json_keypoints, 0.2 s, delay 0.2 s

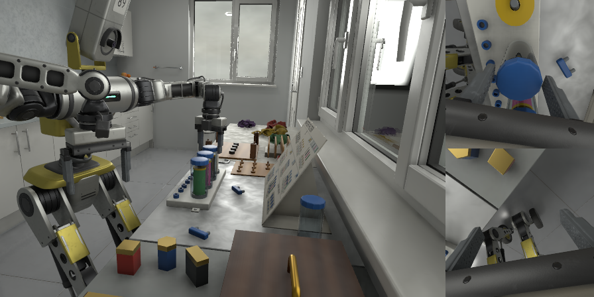R 361 -240 181, 0 0 -100, -30 -95 0, 110. L 323 290 143, 0 0 -100, 100 6 0, 69. Base. Camera 895 -660 420, -46 85 -24, 87 49 3
{"right": {"points": [361.1, -239.8, 301.3, 380.2, -177.5, 181.4, 341.5, -301.6, 181.2]}, "left": {"points": [323.3, 289.7, 263.4, 367.4, 292.7, 143.3, 278.6, 287.0, 143.5]}, "base": [0.0, 0.0, 0.000]}

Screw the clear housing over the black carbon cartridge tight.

{"right": {"points": [360.9, -239.8, 301.1, 380.0, -177.5, 181.2, 341.3, -301.6, 181.0]}, "left": {"points": [323.4, 289.5, 263.4, 364.9, 304.9, 143.3, 281.4, 274.2, 143.5]}, "base": [-0.1, 0.0, 0.000]}
